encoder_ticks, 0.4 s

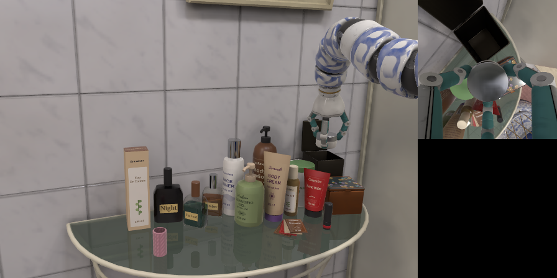R joints 32 13 -24 16 131 32 -27, 868 -317 965, 24 -24 -94, -95 -24 -19, 54, tips 0 -35 146, 32 17 146, -30 18 146. Torso joints 738. Camera -9 441 1238, 89 -38 -25, -39 -92 1
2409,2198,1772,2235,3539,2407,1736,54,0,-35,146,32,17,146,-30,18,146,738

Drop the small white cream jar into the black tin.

2434,2255,1819,2168,3709,2395,1922,40,0,-22,143,16,7,141,-15,10,140,738
